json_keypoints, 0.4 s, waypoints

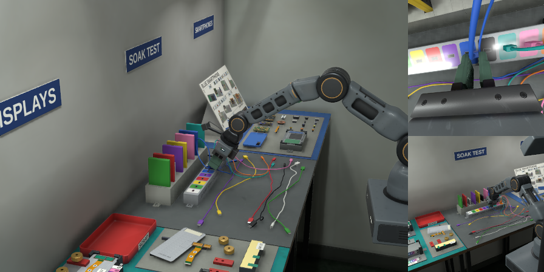R 709 -86 67, 49 -4 -87, -10 -100 -1, 13. Base. Camera 374 1641 802, 20 -92 -34, -98 -21 0
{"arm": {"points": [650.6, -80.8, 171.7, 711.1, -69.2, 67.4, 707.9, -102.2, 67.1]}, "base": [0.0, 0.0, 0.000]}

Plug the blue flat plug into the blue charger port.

{"arm": {"points": [653.5, -71.1, 178.3, 711.7, -65.6, 73.0, 709.9, -85.8, 72.9]}}
